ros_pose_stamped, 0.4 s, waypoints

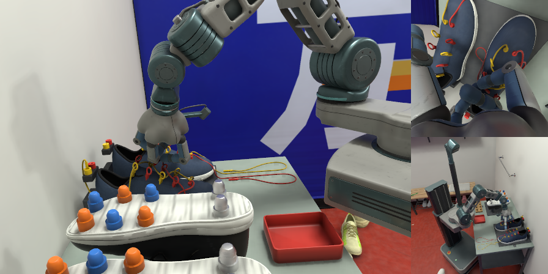R 490 344 119, 38 -7 -92, -39 89 -23, 84, tips 0 -126 135, 7 0 132, 0 -24 98, -7 0 132. Base. Camera -122 708 433, 72 -60 -34, -66 -75 -7
pose: {position: {x: 0.4904, y: 0.3444, z: 0.1190}, orientation: {x: -0.216, y: 0.956, z: -0.076, w: 0.184}}
gripper: {position: 0.0836}
thumb: {thumb_x: 0.0000, thumb_y: -0.1263, thumb_z: 0.1355}
index: {index_x: 0.0071, index_y: 0.0000, index_z: 0.1322}
middle: {middle_x: 0.0000, middle_y: -0.0237, middle_z: 0.0984}
ring: {ring_x: -0.0070, ring_y: 0.0000, ring_z: 0.1322}
base: {forward: 0.0000, left: 0.0000, turn_left: 0.000}

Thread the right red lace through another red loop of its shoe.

pose: {position: {x: 0.4884, y: 0.3467, z: 0.1177}, orientation: {x: -0.212, y: 0.958, z: -0.074, w: 0.180}}
thumb: {thumb_x: 0.0000, thumb_y: -0.1265, thumb_z: 0.1353}
index: {index_x: 0.0031, index_y: 0.0000, index_z: 0.1292}
middle: {middle_x: 0.0000, middle_y: -0.0238, middle_z: 0.0984}
ring: {ring_x: -0.0030, ring_y: 0.0000, ring_z: 0.1292}
